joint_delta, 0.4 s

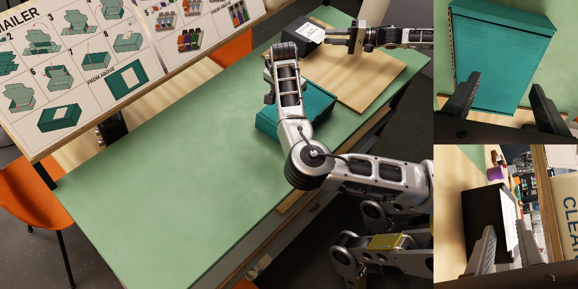R joints 32 63 -48 97 33 1 123, 585 -275 88, 88 45 -14, 12 7 99, 26. L joints 92 34 -84 83 102 -83 -45, 513 108 136, 2 -31 -95, 100 -6 4, 62. Torso joints 384. Base. Camera 183 797 925, 38 -44 -81, -76 -65 0

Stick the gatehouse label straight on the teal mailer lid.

R501500498499500500500480 L500499500498500500499500 B500500500
